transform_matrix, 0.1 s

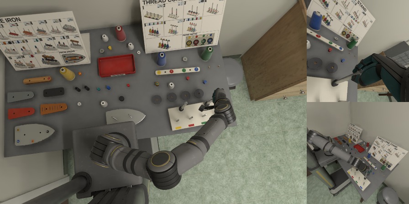R 219 -487 171, -1 1 -100, 88 -47 -2, 4, tips 11 31 104, 18 47 104, 3 49 104. Base. Camera 60 -174 1095, 19 -3 -98, -15 -99 0
matrix: 0.474 0.880 -0.012 0.219 0.880 -0.474 0.010 -0.487 0.003 -0.015 -1.000 0.171; gripper: 0.004; thumb: 0.011 0.031 0.104; index: 0.018 0.047 0.104; middle: 0.003 0.049 0.104
base: 0.000 0.000 0.000

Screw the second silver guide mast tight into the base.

matrix: 0.873 0.488 -0.008 0.219 0.488 -0.873 0.007 -0.487 -0.003 -0.010 -1.000 0.171; gripper: 0.000; thumb: 0.015 0.048 0.097; index: 0.017 0.040 0.101; middle: 0.003 0.045 0.102
